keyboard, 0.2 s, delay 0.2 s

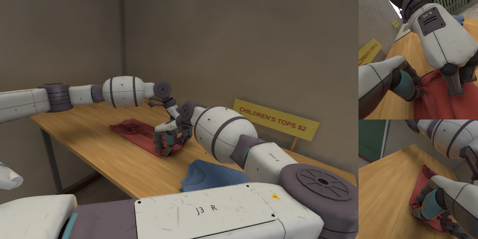R -25 497 688, -2 100 3, -77 -3 64, 9, tips 21 41 154, 30 70 155, 6 71 155. L 44 497 782, 0 100 -1, -91 0 41, 5, tips 21 -43 154, 30 -67 156, 6 -70 155. Base. Camera 1321, 4 44 90, 100 -9 0

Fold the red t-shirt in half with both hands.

R> a1 x9 thumb 0 2 0 index 0 -3 -1 middle 0 -1 0 L> a1 w1 x5 thumb 0 -2 -1 middle 0 2 0
